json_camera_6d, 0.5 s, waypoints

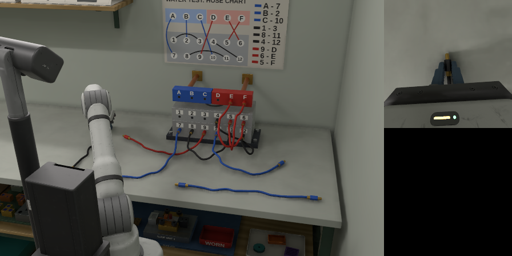R -397 -5 2025, 12 53 84, 98 8 -20, 15. Base. Camera 1739, -1 -90 -44
{"arm": {"position": [-0.397, -0.005, 2.025], "rotation": [0.177, -0.842, 0.510, 0.976, 0.085, -0.199], "gripper": 0.015}, "base": [0.000, 0.000, 0.000]}

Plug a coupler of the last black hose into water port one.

{"arm": {"position": [-0.387, -0.017, 2.014], "rotation": [0.178, -0.839, 0.514, 0.976, 0.085, -0.199], "gripper": 0.000}, "base": [0.000, 0.000, 0.000]}
